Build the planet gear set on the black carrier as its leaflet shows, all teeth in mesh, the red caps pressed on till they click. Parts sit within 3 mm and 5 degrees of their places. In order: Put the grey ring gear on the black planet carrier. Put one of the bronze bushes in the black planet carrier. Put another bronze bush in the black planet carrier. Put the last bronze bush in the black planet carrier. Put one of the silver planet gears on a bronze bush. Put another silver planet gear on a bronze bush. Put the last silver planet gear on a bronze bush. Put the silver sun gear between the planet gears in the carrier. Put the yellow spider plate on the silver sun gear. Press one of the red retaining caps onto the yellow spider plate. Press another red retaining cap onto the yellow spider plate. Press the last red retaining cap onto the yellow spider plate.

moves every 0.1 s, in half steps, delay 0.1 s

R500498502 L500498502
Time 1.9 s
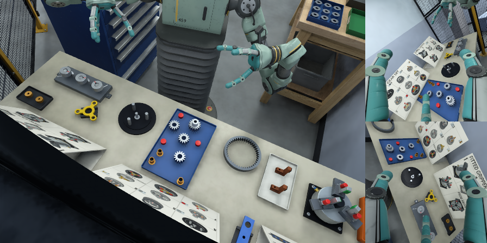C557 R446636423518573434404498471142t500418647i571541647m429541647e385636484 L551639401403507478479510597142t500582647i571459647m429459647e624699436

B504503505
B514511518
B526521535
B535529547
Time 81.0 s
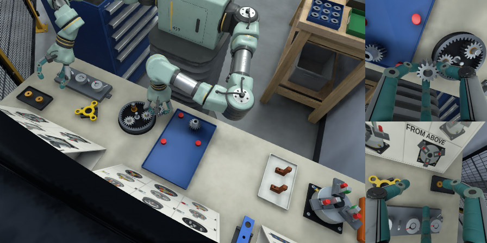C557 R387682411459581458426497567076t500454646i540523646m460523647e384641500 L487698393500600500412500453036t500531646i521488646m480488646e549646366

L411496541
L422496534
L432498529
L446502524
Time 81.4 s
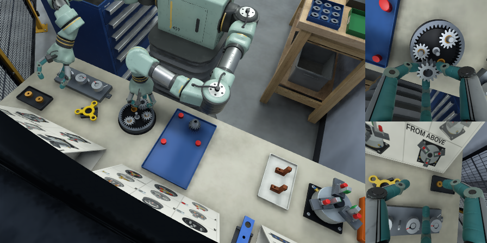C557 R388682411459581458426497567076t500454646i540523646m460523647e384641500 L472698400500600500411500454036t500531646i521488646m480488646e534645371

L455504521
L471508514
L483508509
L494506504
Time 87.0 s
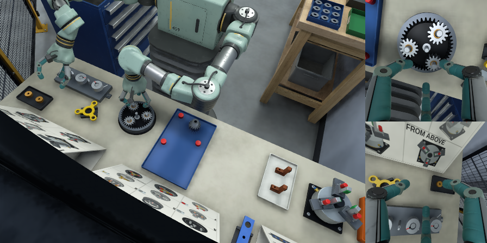C557 R387682411459581458426497567076t500454646i540523646m460523647e384641500 L472699401500600499411499454063t500540646i534480646m466480646e538646370

L632494466e622506467
L634496468
L632498468
L630498468
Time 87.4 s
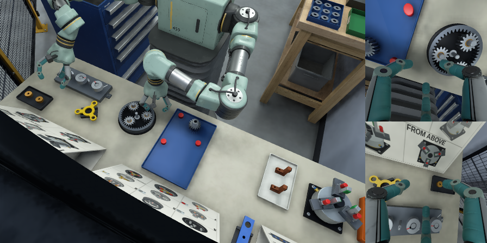C557 R388682411459581458426497567076t500454646i540523646m460523647e384641500 L494698394499600499411499454063t500540646i534480646m466480646e560646364

L626498469
L618498471
L606500474
L593500477
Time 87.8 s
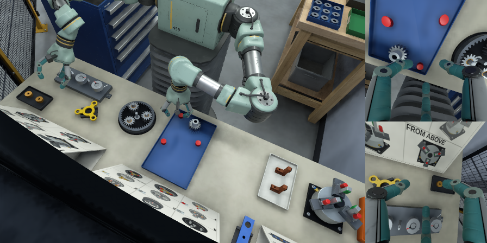C557 R388682411459581458426497567076t500454646i540523646m460523647e384641500 L515698388499600499411499454063t500540646i534480646m466480646e583645363

L579504482502500498500
L563508485
L547514489
L530516494
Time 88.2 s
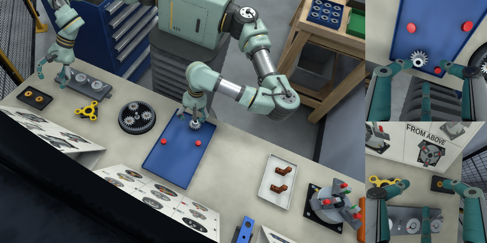C557 R388682411459581458426497567076t500454646i540523646m460523647e384641500 L528699385500600500411500454063t500540646i534480646m466480646e596645366

L516514497
L508508499
hold
L502500502
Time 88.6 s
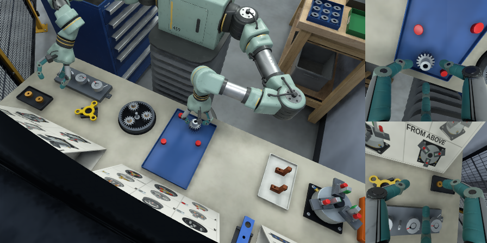C557 R388682411459581458426497567076t500454646i540523646m460523647e384641500 L531702384500600500411500454063t500540646i534480646m466480646e598646367

hold
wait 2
L502514504t500498500i498501500m502501500
L504528506t500495500i496503500m504503500
L504540506
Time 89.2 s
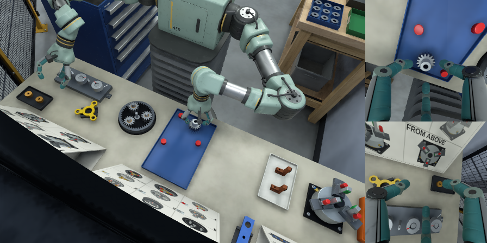C557 R388682411459581458426497567076t500454646i540523646m460523647e384641500 L531703384500600500411500454062t500539646i533480646m466480646e598647367

L504540504t500495500i496503500m504502500
L504534504t500495500i496502500m504502500
L502524502t500495500i496502500m504502500
L502514502t500495500i496502500m504502500
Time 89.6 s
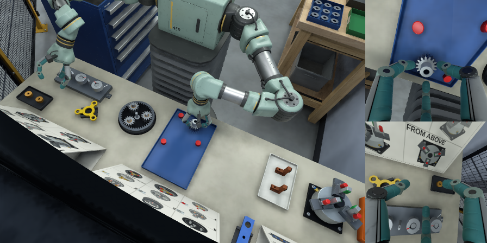C557 R388682411459581458426497567076t500454646i540523646m460523647e384641500 L531710384500600500411500454050t500532646i528484646m471483646e599651368

Lt500495500i496502500m504502500
Lt500495500i496502500m504502500
Lt500495500i496502500m504502500
Lt500495500i496502500m504502500
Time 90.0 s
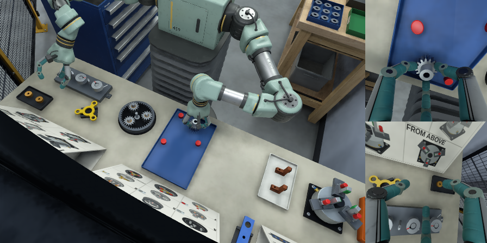C557 R388682411459581458426497567076t500454646i540523646m460523647e384641500 L531712384500600500411500454040t500527646i525486646m475485646e599652368

Lt500495500i496502500m504502500
Lt500495500i496502500m504502500
Lt500498500i496502500m504503500
Lt500501500i496502500
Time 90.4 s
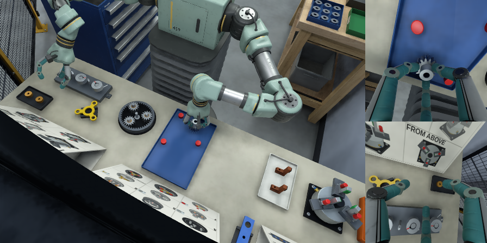C557 R388682411459581458426497567076t500454646i540523646m460523647e384641500 L531711384500600500411500454029t500521647i520488646m480488646e599652368

Li496503500m504503500
Li501500500m504502500
Li501500500m504502500
Lt500491497i490506495m509505496
Lt500485493i481511490m516509490
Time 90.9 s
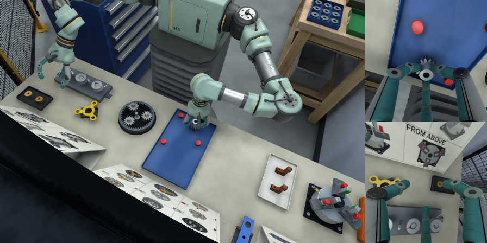C557 R388682411459581458426497567076t500454646i540523646m460523647e384641500 L531711384500600500411500454026t500522647i519489647m484490647e599652368

Lt500486494i482510491
Lt500485493i480511489m517510489
L502496502t500483492i478513486m520512487
hold
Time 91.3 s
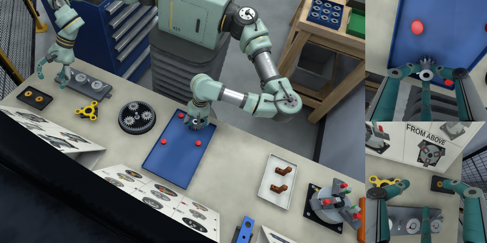C557 R388682411459581458426497567076t500454646i540523646m460523647e384641500 L531712384500600500411500454022t500520646i516490646m485491646e599652368

L502490502
L502480502i479513487
L502466502
L502452502t500481490i476515485m523512485
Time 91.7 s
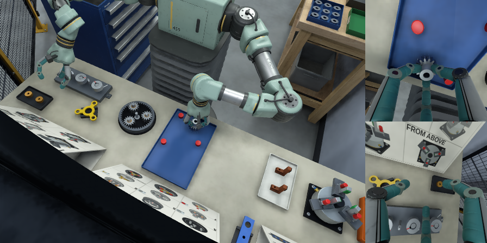C557 R388682411459581458426497567076t500454646i540523646m460523647e384641500 L531710384500600500411500454021t500520646i516490646m485492646e599651367

L496436502t500482491i478514486m522511486
L488424503500498502500t500480489i475516483m525513483
L464426507t500477488i473517481m527514481
L434442509500496500500t500476487i471518479m528515480
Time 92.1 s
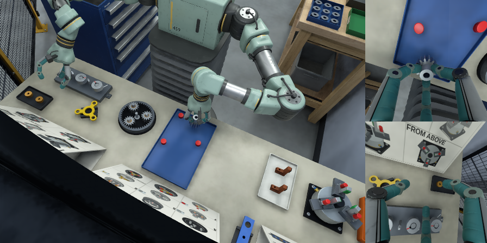C557 R388682411459581458426497567076t500454646i540523646m460523647e384641500 L530700385500600500411500454021t500520646i516490646m485491645e597644366

L403464511500496500500
L383482515500494500500e364504480
L371490515
L369494518500496500500
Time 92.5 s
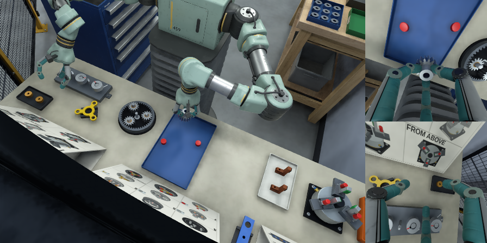C557 R388682411459581458426497567076t500454646i540523646m460523647e384641500 L513695387500600500413500451021t500519646i516490646m485491645e576643363

L371494517498496500500
L375496517498496500500
L381496517500496502500
L391496514500496502500
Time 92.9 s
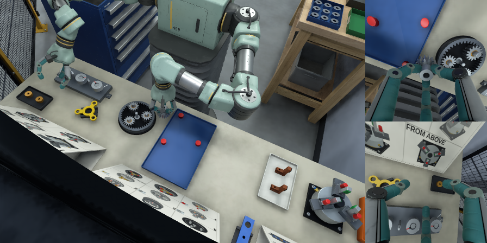C557 R388682411459581458426497567076t500454646i540523646m460523647e384641500 L491694390501600500414501449021t500519646i516490646m485491645e553643365

L403496511500496502500
L415498510
L430502509498498502500
L446508508
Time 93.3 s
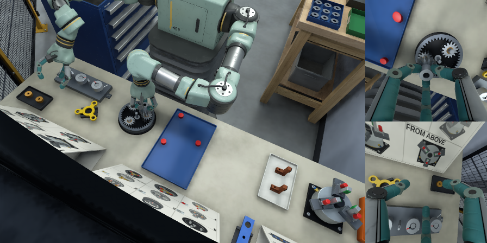C557 R388682411459581458426497567076t500454646i540523646m460523647e384641500 L474695392501600500415501447021t500519646i516490646m485491645e538642369

L464514507
L480516503
L492512503
hold
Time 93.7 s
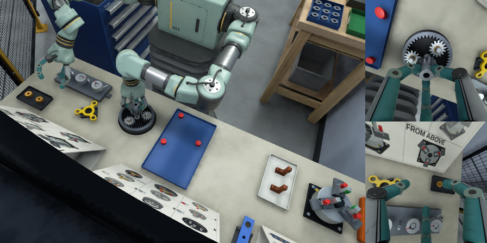C557 R388682411459581458426497567076t500454646i540523646m460523647e384641500 L467698393500600500415500447021t500519646i516490646m485491645e534644371

L502500502
hold
hold
hold
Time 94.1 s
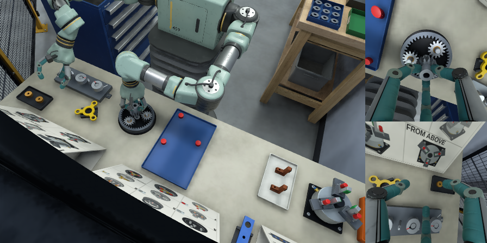C557 R388682411459581458426497567076t500454646i540523646m460523647e384641500 L467699393500600500415500447021t500519646i516490646m485491645e534644371

hold
L502500500500504500500
L504504500500510500500
L504508500500510500500e498514502
L502508500
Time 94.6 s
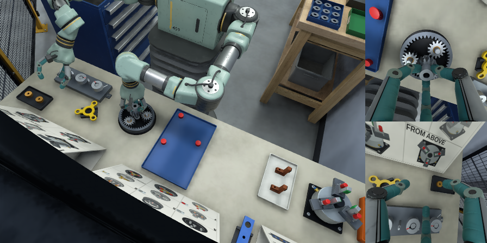C557 R388682411459581458426497567076t500454646i540523646m460523647e384641500 L467700393500600500413500451021t500519646i516490646m485491645e534645371

L502510502
L502510502
L504510502
L502510502
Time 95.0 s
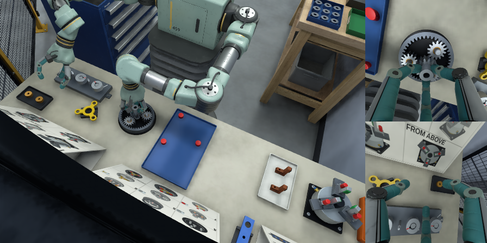C557 R388682411459581458426497567076t500454646i540523646m460523647e384641500 L467703393500600500413500451021t500519646i516490646m485491645e534648372

L502510502
L502510502
L504508502
L504508502
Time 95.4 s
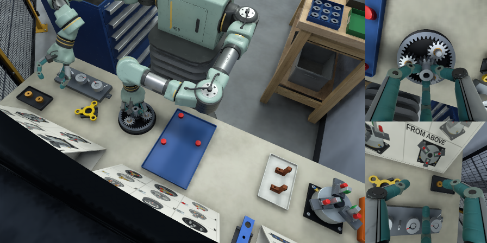C557 R388682411459581458426497567076t500454646i540523646m460523647e384641500 L467705393500600500413500451021t500519646i516490646m485491645e534649372

L502510502
L502510502
L502510502
L502510502
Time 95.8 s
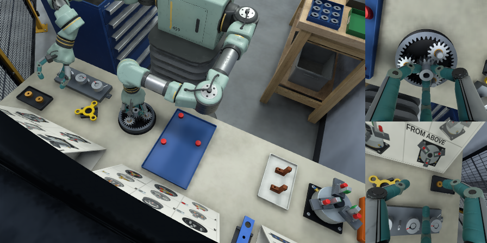C557 R388682411459581458426497567076t500454646i540523646m460523647e384641500 L467708393500600500413500451021t500519646i516490646m485491645e534651372

L502510502
Lt499477487m528514481
hold
hold
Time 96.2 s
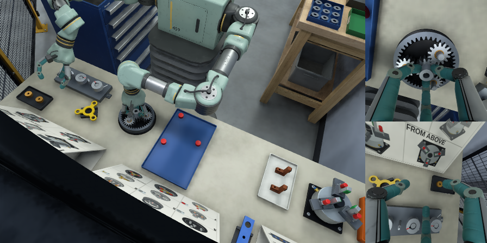C557 R388682411459581458426497567076t500454646i540523646m460523647e384641500 L467709393500600500413500451021t500519646i516490646m485491645e534652372

R512502495504512496500t500501500i499499500m501499500 L502500502t499486493i481512489m518509490
R523508490507524491500t500506499i492495499m508496499 Lt500498499i496502499m503502499
R533512484511534487500t500503500i497498500m503498500 L504498500t500501500i501500500m499500500
R535516481513538485500t500507499i492496499m508496499 L504494500t500502500i502499500m498499500
R535518481513540483500t500500501i502501501m499501501e512484423 L504480500t500503500i503499500m497499500
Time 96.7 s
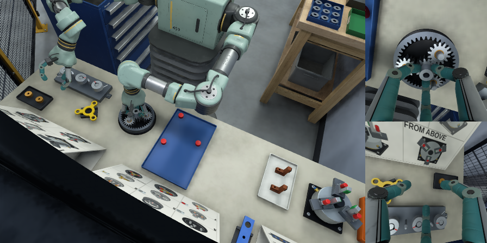C557 R391684409459585467435498576067t500458646i535520646m464521646e385641489 L467709393500600500413500451025t500521646i517489647m484490646e534652372

R535516481511540483500e515478427 L504460500t500506500i506497500m494497500
R537516483511540483500t500497501e517478431 L514432493t500515500i513493500m484491500
R537514483509540483500m498501500e517482435 L529414484t500515500i514492500
R535516483509540481500e518488439 L557418462496500500500
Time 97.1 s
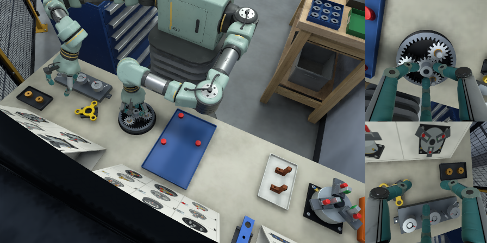C557 R396688406462591482455499589068t500457647i537521647m464521647e387637478 L468702392500600500413500451045t500531646i526485647m474485646e536645371

R535518483507540479500e518498447 L584436444492500503500t500505500
R535518483505540480500 L603456430486500503500i502499500
R535518481505540480500 L611470426478500506500
R533518484503540480500 L613480424474500504500
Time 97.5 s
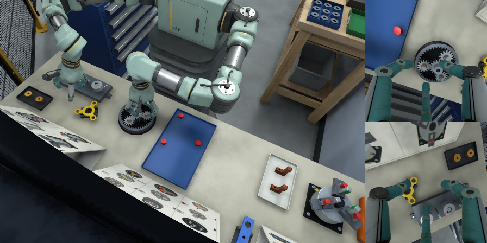C557 R401691404469595493475499597070t500457647i537521647m463522647e389636471 L479692384498600496413496451061t500539646i533480647m467481646e547639366

R531520486503540480500 L613482424472500506500
R529524488501540480500 L613482424472500504500
R527524486499540480500 L613482426472500506500e628492501
R527528488499540480500 L613482426472500506500
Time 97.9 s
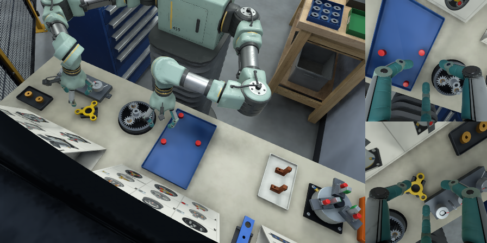C557 R407696400482598501502499600070t500457647i537521647m463522647e392642465 L499689367494597478413484453062t500539646i533480647m467480646e574634362

R525530488497540480500 L613482424472500506500
R521532490497540480500 L611482424472500504500
R518532493495538480500 L609484426472500504500
R514536495495530484500 L601486432474500504500
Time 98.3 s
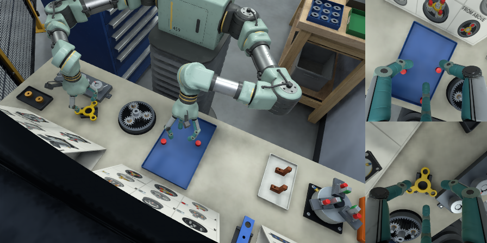C557 R412701398494600502525500597070t500457647i537521647m463522647e393649464 L518686353490592463414473457062t500539646i533480647m467480646e596633366

R510536497495522488500 L594486437476500506500
R506532500 L580486446480500503500
R504524502 L571488453482500503500
L557490462484500503500
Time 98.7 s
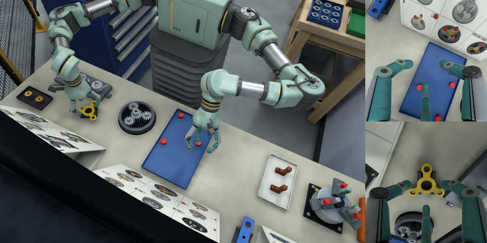C557 R413707397500600500537500593070t500457647i537521647m463522647e394655465 L533684341487586451415465461062t500539646i533480647m467480646e612634372

R502506502 L548492468486500503500
L536492477
R500498502 L525494484494500500500
L514494493496500500500
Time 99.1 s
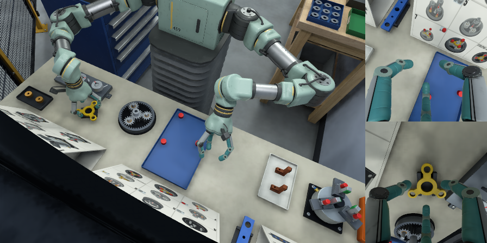C557 R414709397500600500537500593070t500457647i537521647m463522647e394655465 L541683335486582445415461464062t500539646i533480647m467480646e620636375

L506496498
hold
hold
hold
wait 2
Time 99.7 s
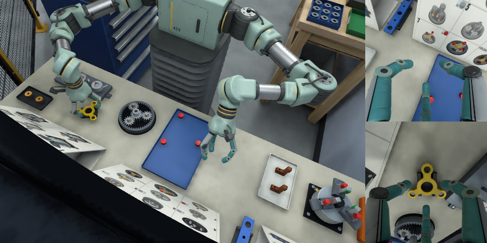C557 R413709397500600500537500593070t500457647i537521647m463522647e394655465 L542683334486582444415460464062t500539646i533480647m467480646e620636376

R498498504 L498498504
hold
hold
R500498502
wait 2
R500506502t500505500i496498500m504497500
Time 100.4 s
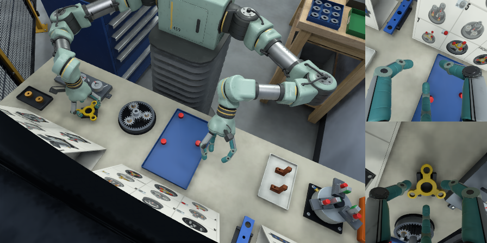C557 R413709397500600500537500593070t500457647i537521647m463522647e394655465 L542683334486582444415461464062t500539646i533480647m467480646e620636376

R502514504
R502520504t500506500i496498500m505497500
R502520504t500506500i496497500m505497500
R502518504t500506500i495497500m505497500
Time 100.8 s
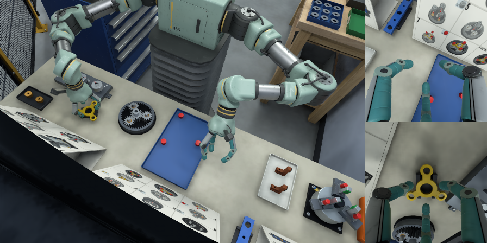C557 R413712397500600500537500593059t500463647i533519647m467519647e394657465 L542683334486582444415461464062t500539646i533480647m467480646e620636376

R500512504t500506500m505497500
Rt500506500i495498500m505497500
R500500502t500506500i495498500m505497500
Rt500506500i495497500m505497500
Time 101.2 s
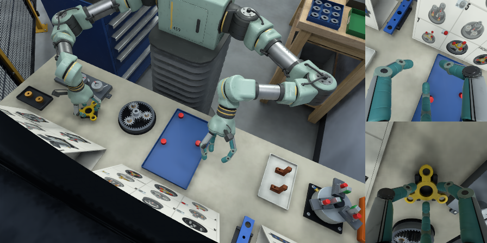C557 R413714397500600500537500593045t500471647i527516647m473515647e394658466 L542683334486582444415461464062t500539646i533480647m467480646e620636376

Rt500501500i496497500m505497500
Ri500499500m505497500
Rm506497500
hold
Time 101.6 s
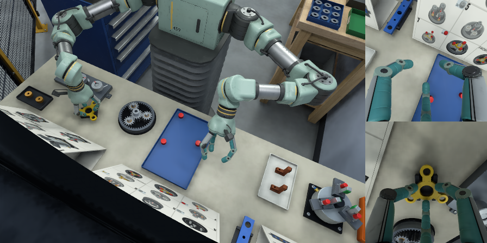C557 R414714398500600500537500593040t500472647i526514647m477513647e394658466 L542683334486582444416460464062t500539646i533480647m467480646e620636376

Ri500501500m506497500
Rt500502499i498500499m502499499
Rt500506498i493497498m506497497
Rt500509497i488494496m511495495
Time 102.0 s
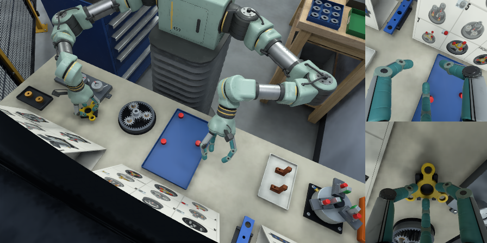C557 R414713397501600500537500593038t500473647i527515647m480511647e394658466 L542683334486582444415460464062t500539646i533480647m467480646e620636376

Rt500510497i486492495m514493494
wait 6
R500488502
R500472502
R502448502500494500500
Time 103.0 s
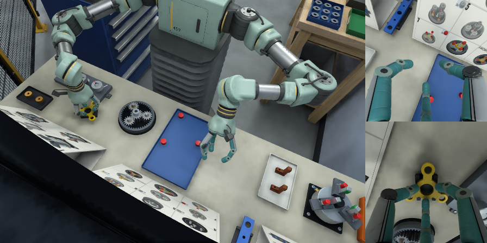C557 R414713397500600500537500593036t500475646i526514647m480510647e394657465 L542683334486582444415461464062t500539646i533480647m467480646e620636376

R510430503500486500500
R532426502500474500500
R558436500500464500500
R584458498500458500500e519482459
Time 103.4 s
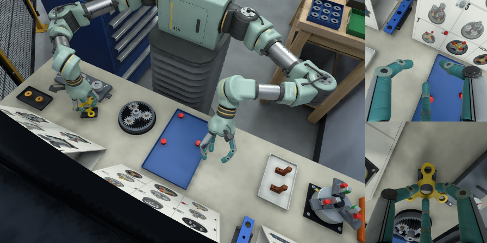C557 R416702397500600500528500596036t500475646i526514647m480510647e394650463 L542683334486582444415461464062t500539646i533480647m467480646e620636376

R596478497500456500500e527498452
R602490497500456500500
R604496498500456500500
R604498498500454500500
